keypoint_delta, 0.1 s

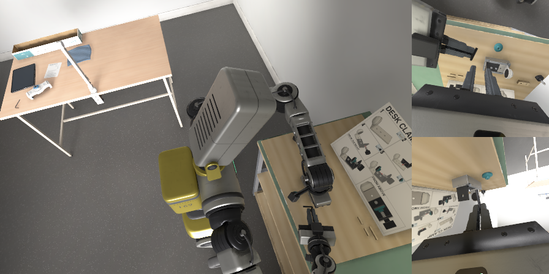R 282 985 229, 11 43 90, -99 8 8, 5. L 282 911 266, 17 99 0, -17 3 99, 22. Base. Camera 1106, -10 86 51, 99 11 0

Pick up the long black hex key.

R494508501497500500507496501 L477499479520497496497499495 B500500500
